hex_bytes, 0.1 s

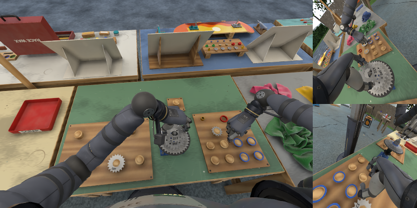R 375 641 246, 8 97 -25, -90 -4 -44, 31, tips 16 16 107, 16 78 108, 6 44 74, -10 40 66, -22 39 59. L 73 520 236, 1 100 -1, -97 1 -24, 65, tips 15 -9 124, 24 -86 126, 6 -90 125, -10 -43 56, -22 -41 51. Base. Head -5 55. Camera 720, 0 82 57, 100 0 0

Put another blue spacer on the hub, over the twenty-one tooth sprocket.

81C7758718067F880EADA8008008008008008008008008008008008008008008007FF7F68488008008007CB800800800800800800800800800800800800800800800800800800800800
